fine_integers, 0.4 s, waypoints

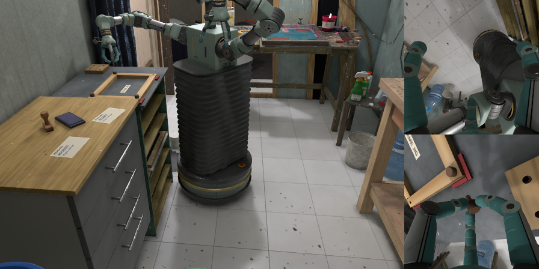R 504 -354 996, 12 48 -87, -22 -84 -49, 17, tips 0 -14 143, 16 6 145, -17 7 145. L 274 358 1211, 0 0 -100, 68 -74 0, 142, tips 0 82 147, 71 -41 147, -71 -41 147. Base. Camera 1269 1497 1599, -53 -68 -51, -78 62 -2
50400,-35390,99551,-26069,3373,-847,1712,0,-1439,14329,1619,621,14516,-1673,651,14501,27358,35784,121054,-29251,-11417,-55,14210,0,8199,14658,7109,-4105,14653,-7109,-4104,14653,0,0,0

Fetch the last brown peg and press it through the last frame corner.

53896,-37791,99606,-31168,4180,77,196,0,-1434,14331,798,440,14204,-862,543,14186,27371,35826,121035,-29260,-11418,-41,14210,0,8201,14657,7110,-4105,14652,-7109,-4104,14653,2,2,2
